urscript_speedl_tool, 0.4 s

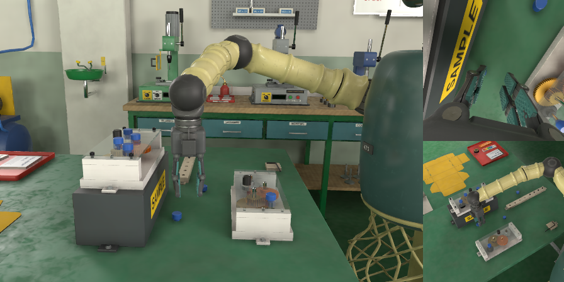R -52 336 862, 1 100 0, 100 -1 10, 40. Base. Camera 1271, 0 25 97, 100 -2 0

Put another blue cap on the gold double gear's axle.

speedl(in_tool([0.018, -0.059, 0.050, 0.01, 0.02, 0.34]), a=5)
rq_move(165)
set_base([0.000, 0.000, 0.000])
